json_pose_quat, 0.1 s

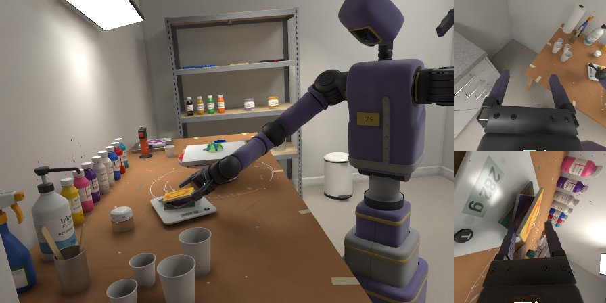R 455 -446 70, 24 -83 -51, 44 -38 81, 48. L 367 234 481, 85 -21 -48, -25 -97 -2, 68. Camera 1080 332 448, -70 -67 -25, -67 74 -8
{"right": {"position": [0.455, -0.446, 0.070], "rotation": [0.494, 0.830, 0.259, -0.012], "gripper": 0.048}, "left": {"position": [0.367, 0.234, 0.481], "rotation": [0.057, 0.854, -0.114, 0.504], "gripper": 0.068}}

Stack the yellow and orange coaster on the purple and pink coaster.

{"right": {"position": [0.447, -0.434, 0.071], "rotation": [0.446, 0.848, 0.284, -0.044]}, "left": {"rotation": [0.057, 0.854, -0.114, 0.505]}}
